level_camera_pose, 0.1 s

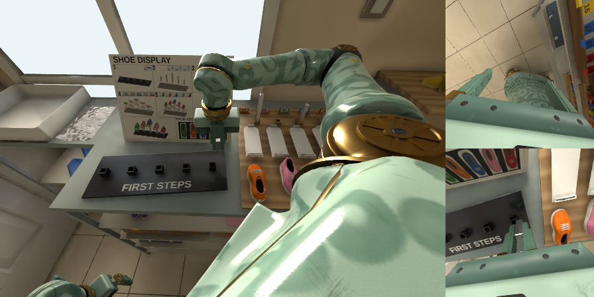R -13 370 332, 1 100 0, 100 -1 1, 13. L -322 638 -23, 0 100 0, 65 0 76, 110. Base. Head -50 49. Camera 1298, 0 76 65, 100 0 0
R497593333501600500600499501013 L419659244500600500565500576110 B500500500 E500500

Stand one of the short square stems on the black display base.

R483593331500600501600500502000 L420659244500600500565500576110
